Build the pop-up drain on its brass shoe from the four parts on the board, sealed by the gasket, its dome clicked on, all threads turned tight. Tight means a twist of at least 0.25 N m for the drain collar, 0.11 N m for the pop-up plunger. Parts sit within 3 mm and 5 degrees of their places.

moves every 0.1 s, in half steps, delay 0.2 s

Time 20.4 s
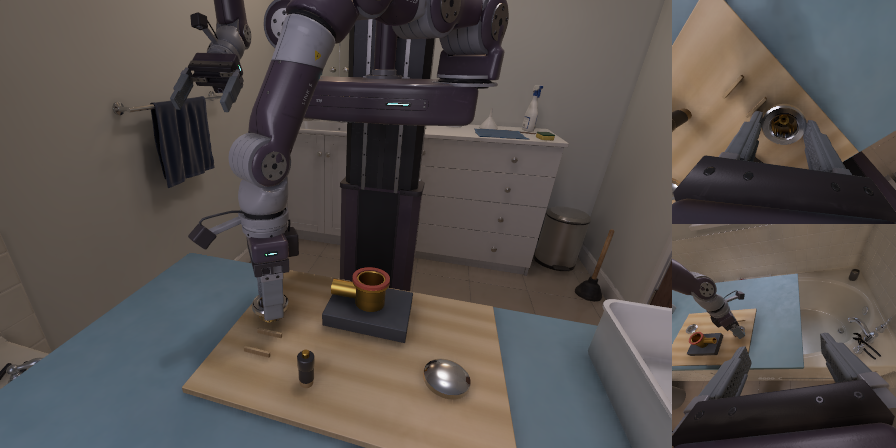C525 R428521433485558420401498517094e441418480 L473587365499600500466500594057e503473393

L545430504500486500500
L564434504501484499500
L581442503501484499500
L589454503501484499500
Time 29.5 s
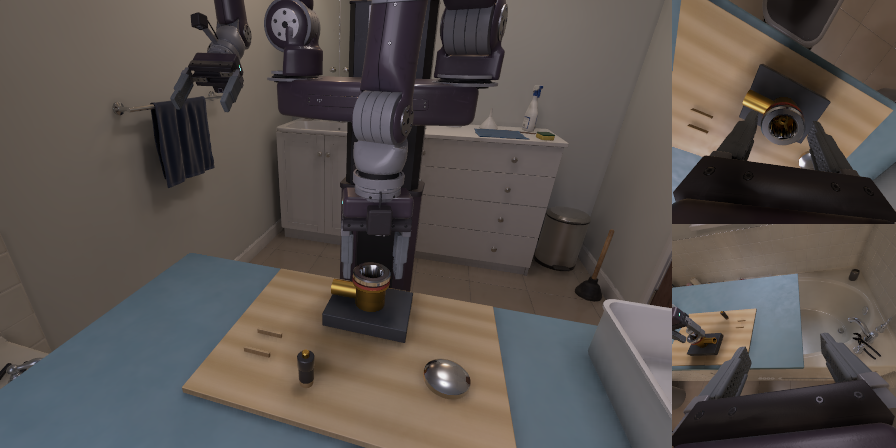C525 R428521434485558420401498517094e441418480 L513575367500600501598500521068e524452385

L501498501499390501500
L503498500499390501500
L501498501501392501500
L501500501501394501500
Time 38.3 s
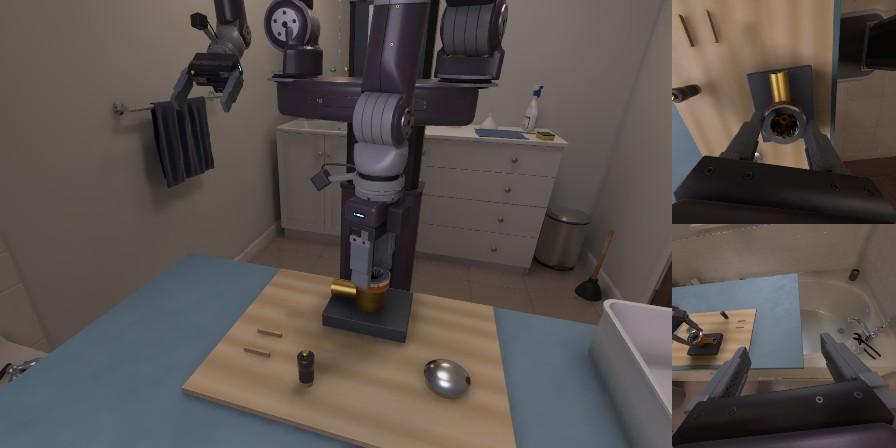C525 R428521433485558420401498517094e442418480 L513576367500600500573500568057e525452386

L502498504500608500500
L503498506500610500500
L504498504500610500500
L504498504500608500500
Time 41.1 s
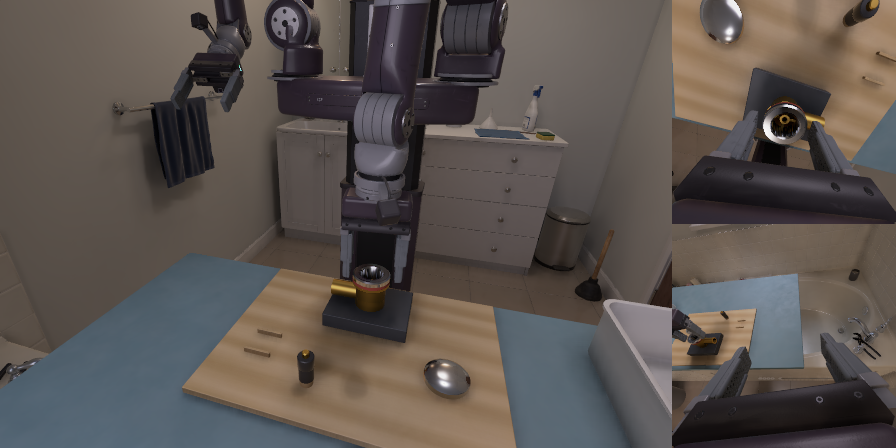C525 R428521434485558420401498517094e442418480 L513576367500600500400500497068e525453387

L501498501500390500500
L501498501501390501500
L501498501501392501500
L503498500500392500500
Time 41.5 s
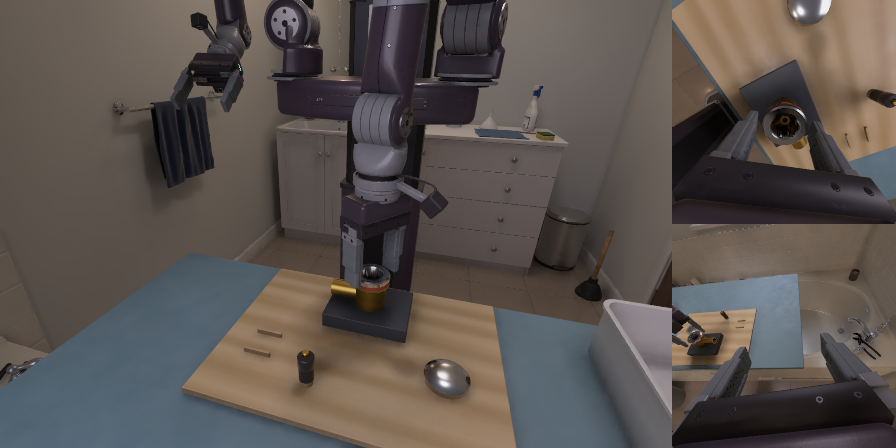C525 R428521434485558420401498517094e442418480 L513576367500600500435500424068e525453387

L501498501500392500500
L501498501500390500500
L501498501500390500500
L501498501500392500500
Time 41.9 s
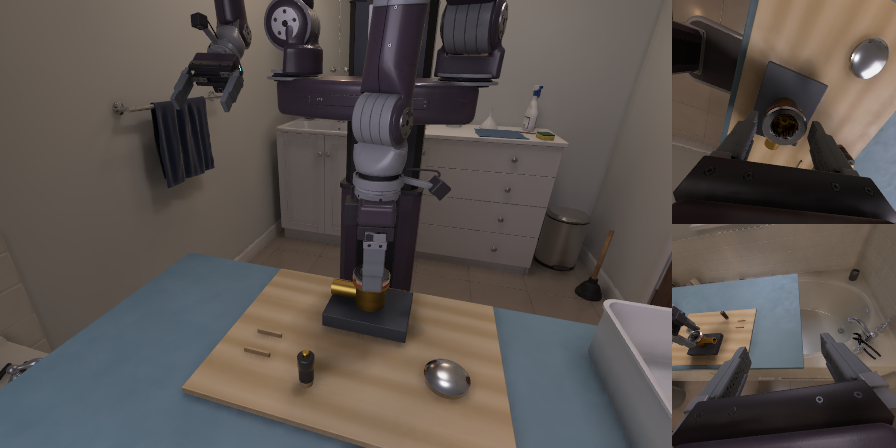C525 R428521434485558420401498517094e442418480 L513576367501600500501500400068e525453387

L501500501500392503500
L501500501500392503500
L503498500500390500500
L503498500500392500500
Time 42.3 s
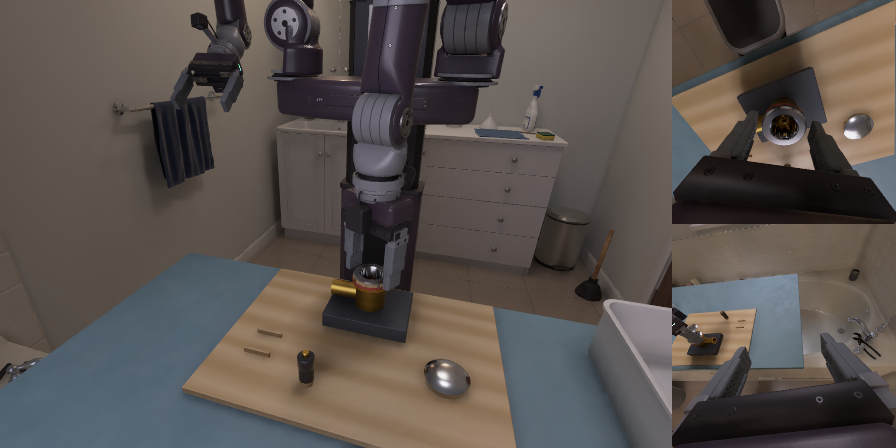C525 R428521434485558420401498517094e442418480 L513576367500600500581500441068e525453387

L501498501501392501500
L501498501501392501500
L501498501500392500500
L501500501500392500500
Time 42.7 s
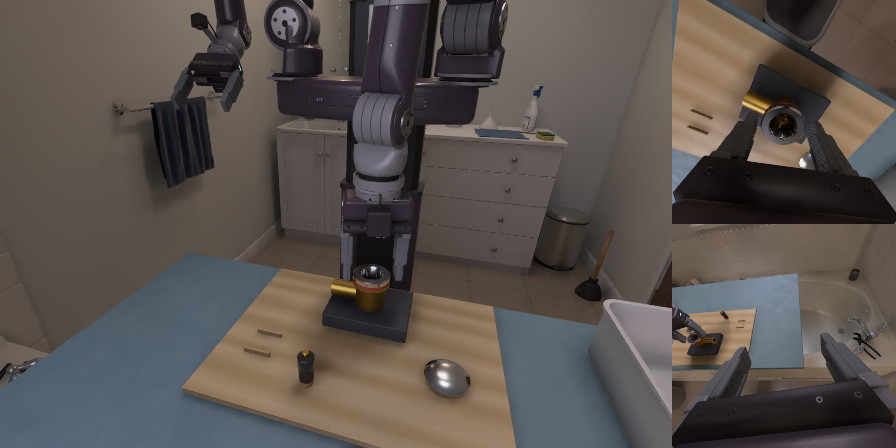C525 R428521434485558420401498517094e442418480 L513576367500600501598500520068e525453387

L501500501499390501500
L503498503499390501500
L503498503501392501500
L501498501501392501500
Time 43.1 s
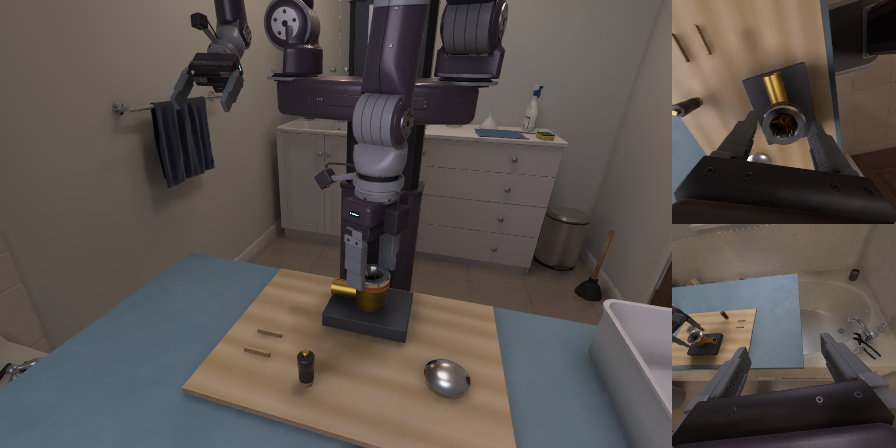C525 R428521434485558420401498517094e442418480 L513576367500600500560500580068e525453387

L501498501500392500500
L501498501500392500500
L501500501500392500500
L503500500500398500500
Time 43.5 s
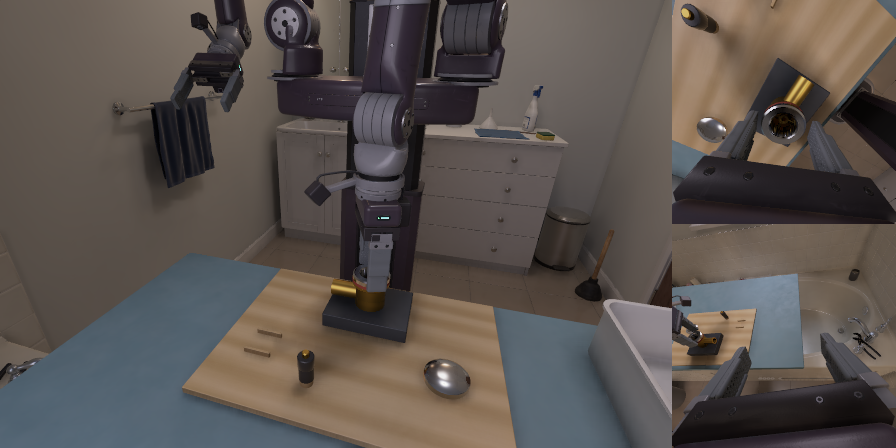C525 R428521434485558420401498517094e442418480 L513576367500600500472500596068e525453387

L503498500500434500500
L501498501500476500460
L501498501499498501460
L501498501499508501460
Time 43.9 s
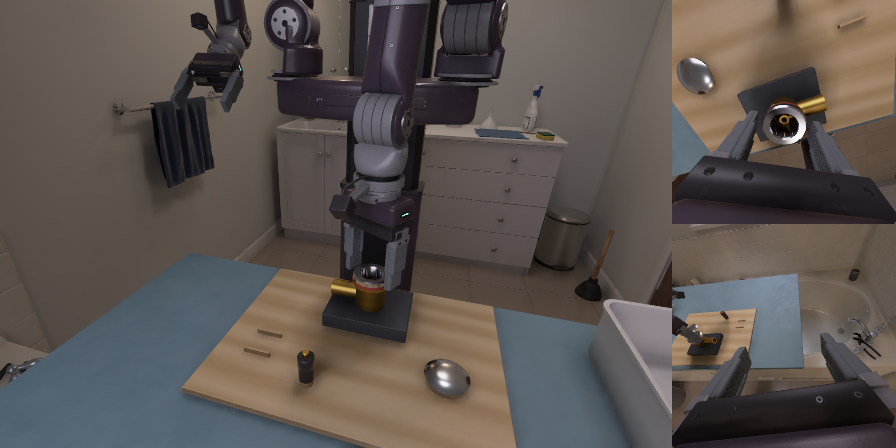C525 R428521434485558420401498517094e442418480 L513576367500600500429500571061e525453387

L501498501500538500490
L501498501500568500490
L501498501499580499490
L501498501499582499500
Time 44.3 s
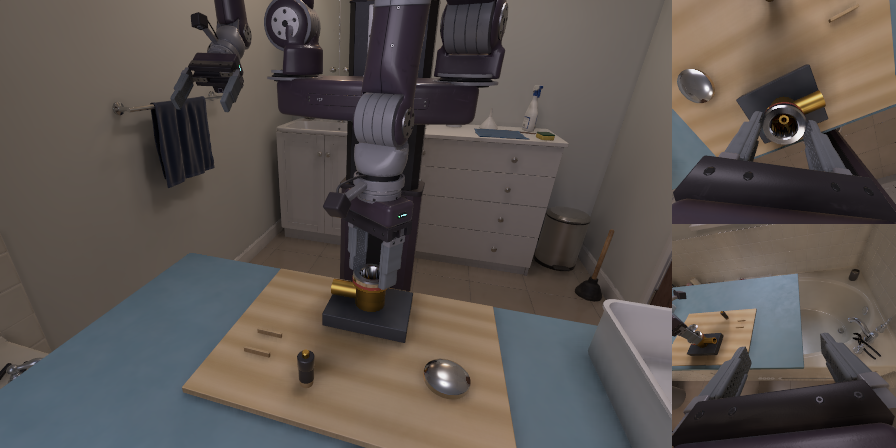C525 R428521434485558420401498517094e442418480 L513576367500600500451500587057e526453387

L501498501500582500500
L501498501499584501500
L503498503499584501500
L503498503499582499500
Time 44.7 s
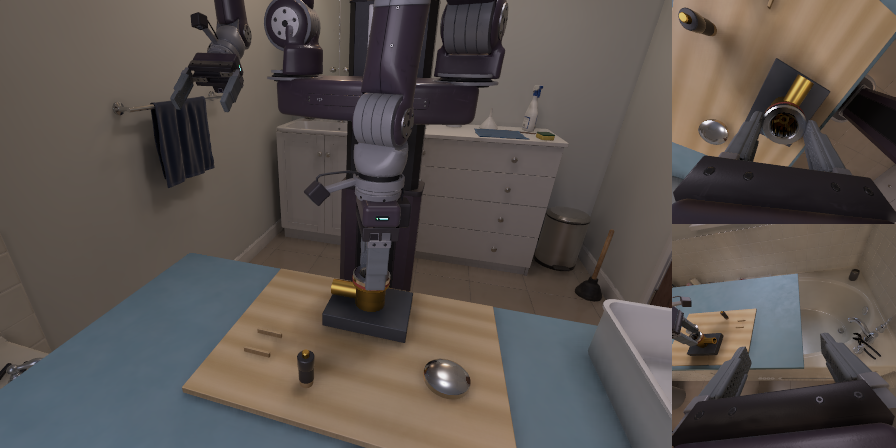C525 R428521434485558420401498517094e442418480 L513576367500600501512500599057e526453387

L503498503499580499500
L503498503500578500500
L503498503500568500500
L503498503500558500500
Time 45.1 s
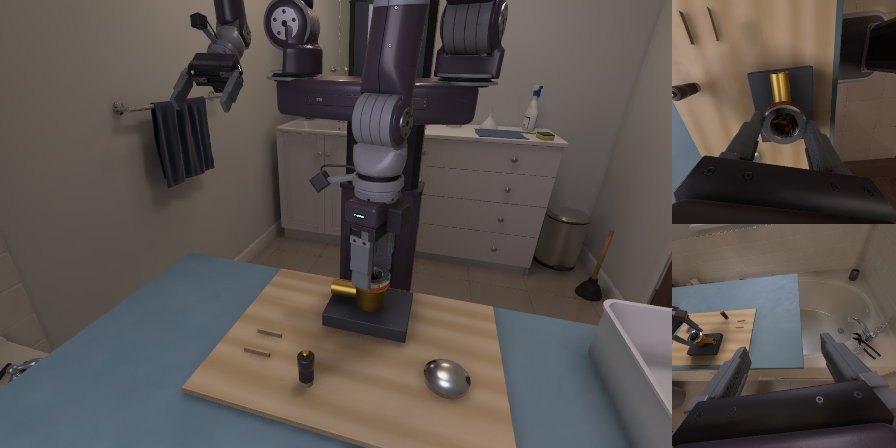C525 R428521434485558420401498517094e442418480 L513576367500600500566500575058e526453387

L502500504500548500500
L502500504500538500500
L503500503500530500500
L503498503500524500500
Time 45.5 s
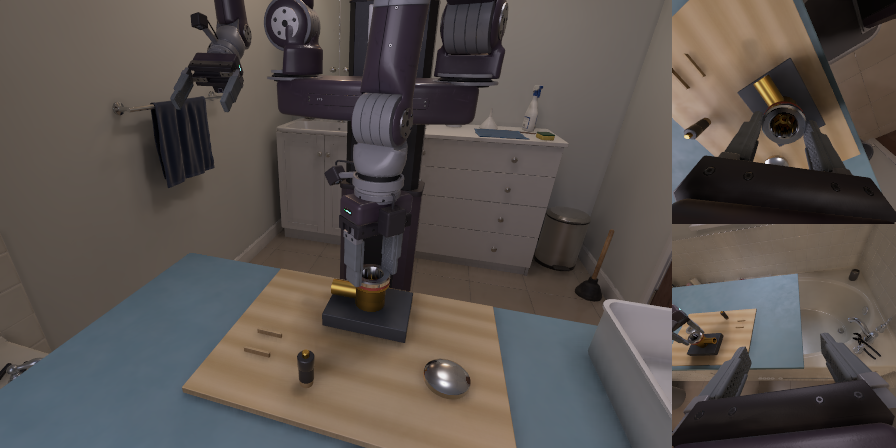C525 R428521434485558420401498517094e442418480 L513576367500600500588500548058e525453387

L503498503500514500500
hold
hold
L503498503500512500500
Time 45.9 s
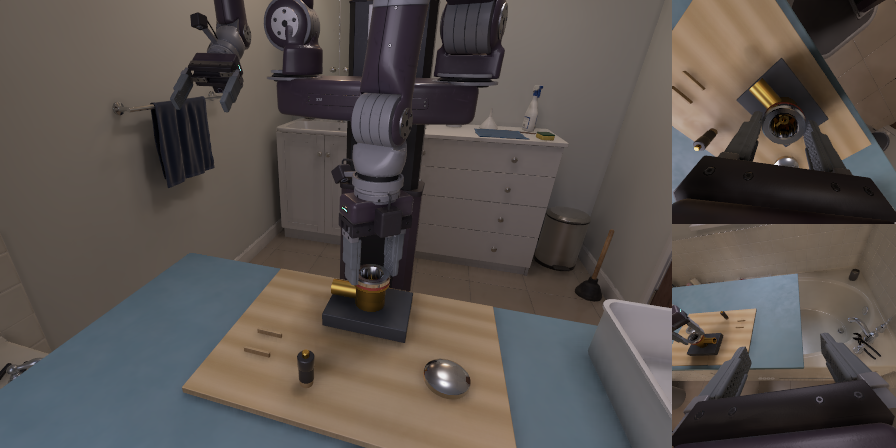C525 R428521433485558420401498517094e442418480 L513576367500600500592500539058e525453387

L503498503500518500500
L503498503500514500500
hold
hold
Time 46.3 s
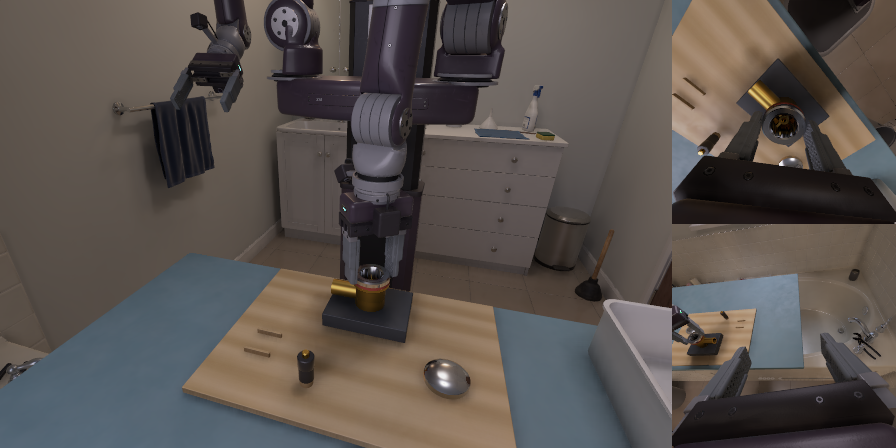C525 R428521434485558420401498517094e442418480 L512576367500600500595500531058e525453387

L504500501500510500500
L504500501500516500500
L503498503500512500500
hold
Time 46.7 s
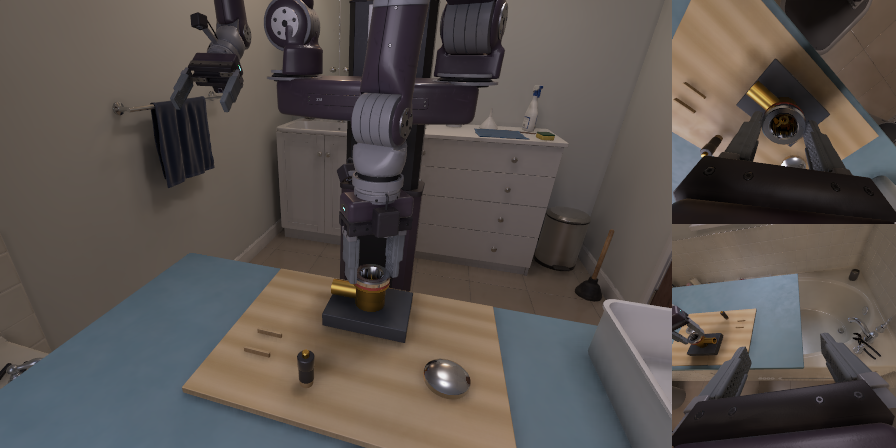C525 R428521434485558420401498517094e441418480 L513576367500600500597500525057e525453387

hold
L503498503500500500511
hold
hold
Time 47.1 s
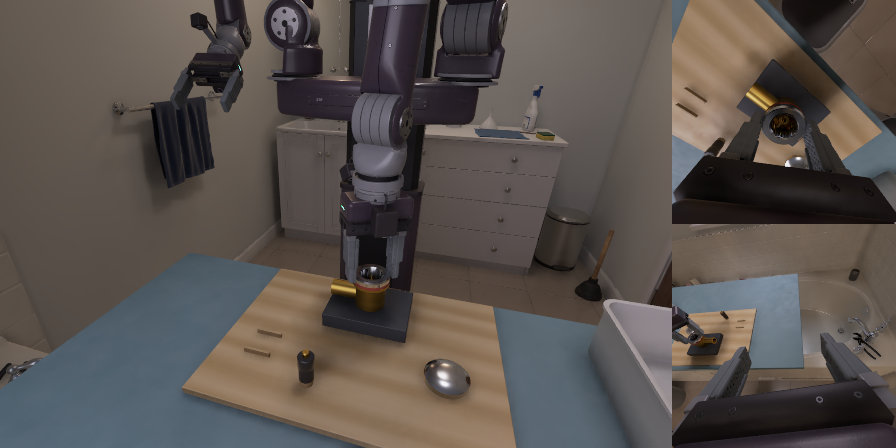C525 R428521433485558420401498517094e442418480 L513576367500600500597500523067e525453387

hold
hold
L503488500
L500474497500494500478
L489466482500474500500
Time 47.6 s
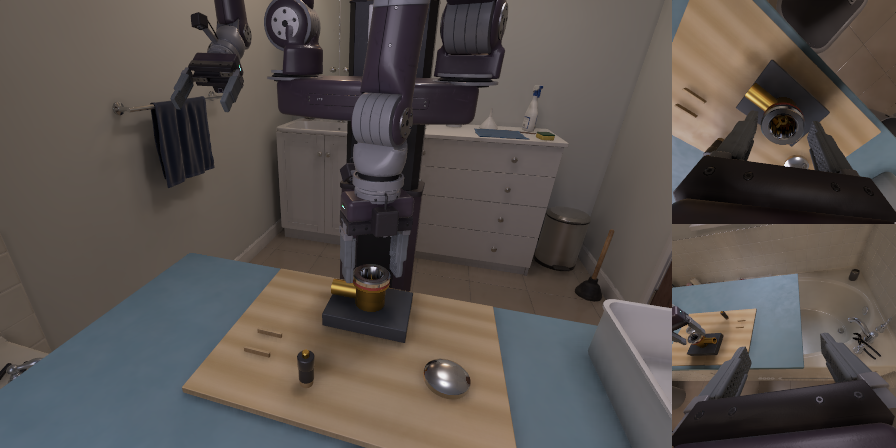C525 R428521434485558420401498517094e442418480 L513576367501600500597499523068e526452388

L476466464501452501500
L464476448501438501500
L458486437500432500500
L456496433499432501500
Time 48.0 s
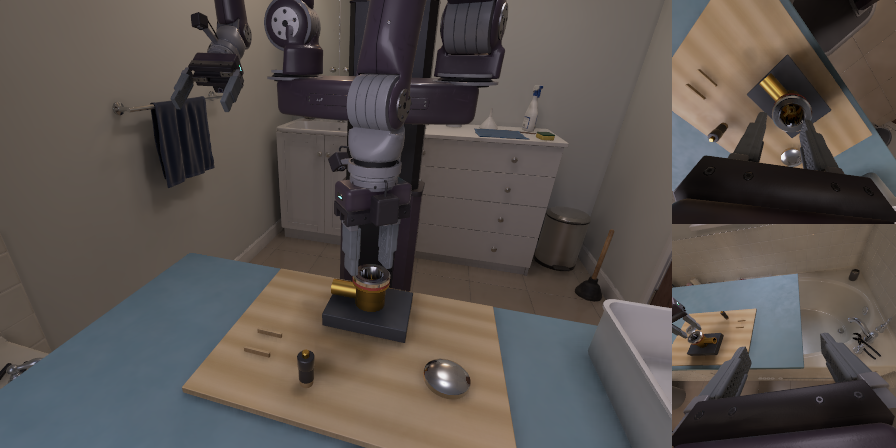C525 R428521434485558420401498517094e442418480 L509569362500600501588500547046e526450388

L455502434499432501500
L456508435499432501500
L458514437499432501500
L462522444499438501500
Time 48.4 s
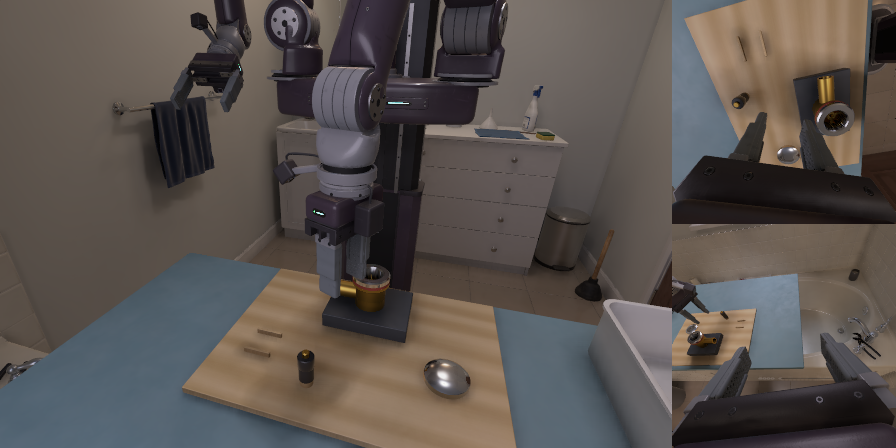C525 R428521434485558420401498517094e442418480 L499569347500600501553499585046e522460383

L468526452499446501500
L480526468499466501500
L491524486497488500500
L498514496497498500500
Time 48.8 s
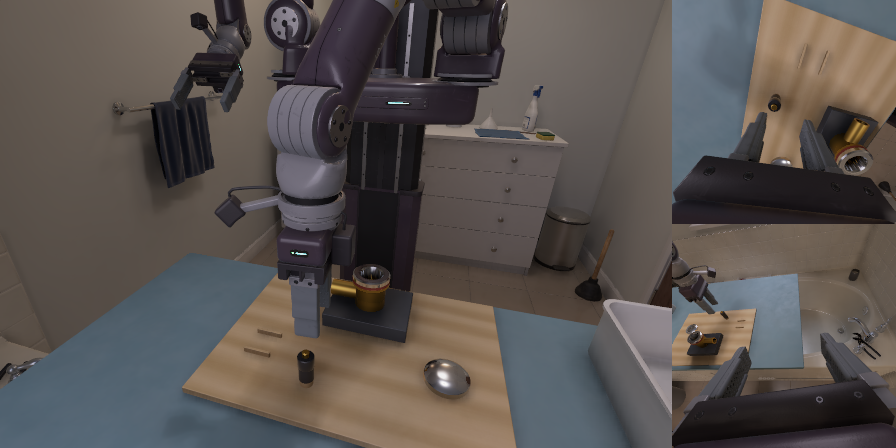C525 R428521433485558420401498517094e442418480 L491574335500600501512499599046e520474380

hold
hold
hold
L501506499
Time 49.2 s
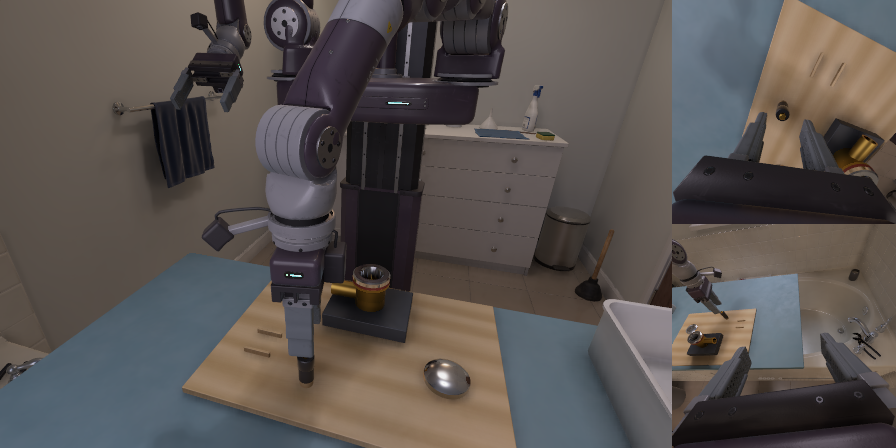C525 R428521434485558420401498517094e442418480 L490577334501600500509500600046e520477380

L501516499
L503528500
L503534500
L503530500
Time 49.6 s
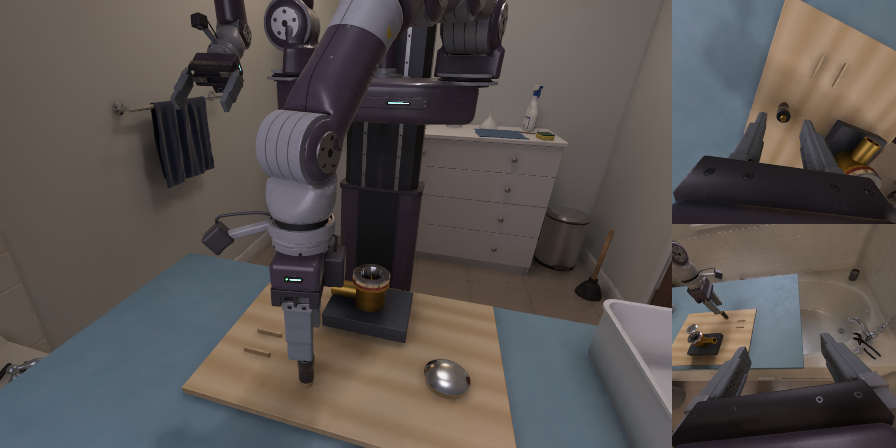C525 R428521434485558420401498517094e442418480 L490579333501600500509500600046e520481380

L503524500
L501518501
L501510501
L503504503
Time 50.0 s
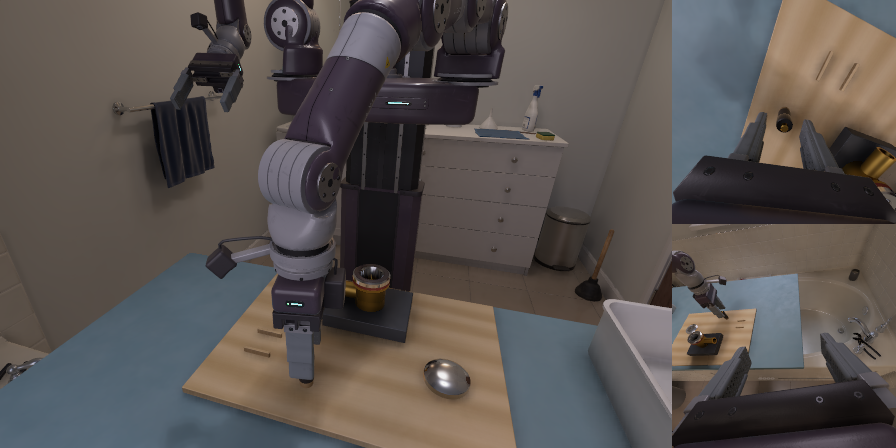C525 R428521434485558420401498517094e442418480 L490586333501600500509500600046e520487379

hold
hold
hold
L501498501500500500468
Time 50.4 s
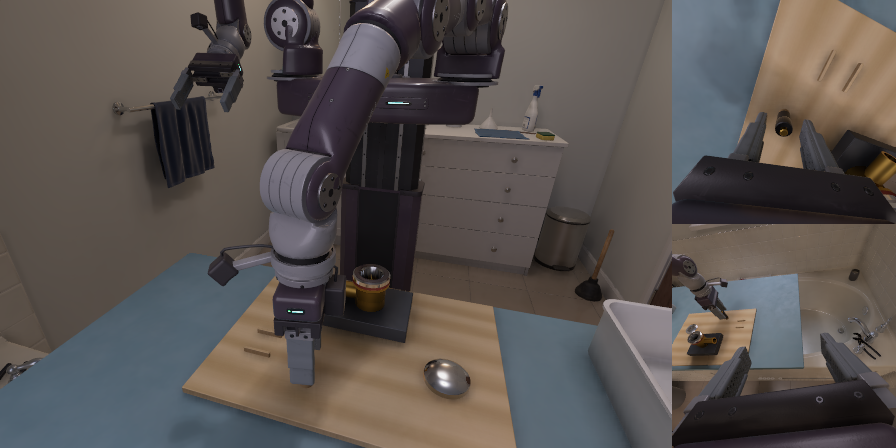C525 R428521434485558420401498517094e442418480 L490587333500600500509500600046e520487379

hold
hold
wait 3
L501484501
L503468503500498500500
